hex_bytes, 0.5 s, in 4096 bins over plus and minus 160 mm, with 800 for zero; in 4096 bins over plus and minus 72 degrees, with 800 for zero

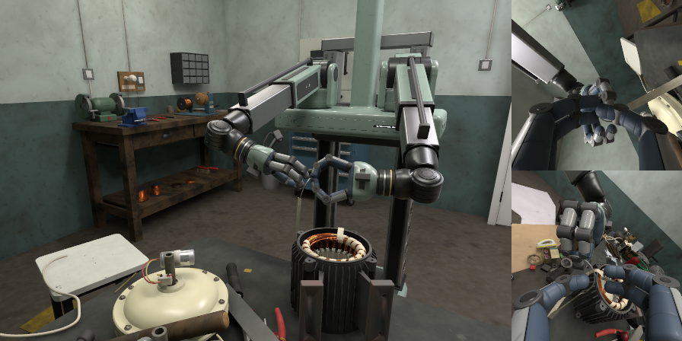R 112 224 702, 84 40 -37, -6 -60 -80, 18, tips 0 -18 129, 12 17 131, -12 17 131. L 129 222 737, -95 2 32, -15 85 -51, 0, tips 0 7 129, 12 -5 130, -12 -4 130. Camera 455, 0 26 96, 100 1 0

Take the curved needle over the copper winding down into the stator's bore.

8876C5477800800800DBC8008008008008008008008008006A58957756FB6BA6A0FFF800800800800800800800800800
